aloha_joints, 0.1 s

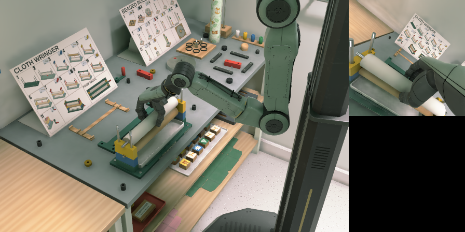R joints -3 -12 132 -14 -86 21, 468 -10 124, 0 0 -100, 93 -36 0, 38, tips 19 27 148, 31 85 150, 8 85 150, -13 51 67. Torso joints 707. Base. Camera 112 1189 1119, 17 -77 -62, -98 -22 0
[-0.056, -0.207, 2.306, -0.249, -1.503, 0.367, 0.33, 0.019, 0.027, 0.148, 0.031, 0.085, 0.150, 0.008, 0.085, 0.150, -0.013, 0.051, 0.067, 0.707, 0.000, 0.000, 0.000]

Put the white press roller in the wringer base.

[-0.057, -0.206, 2.309, -0.250, -1.509, 0.367, 0.34, 0.020, 0.027, 0.148, 0.031, 0.085, 0.150, 0.008, 0.085, 0.149, -0.013, 0.051, 0.067, 0.707, 0.000, 0.000, 0.000]
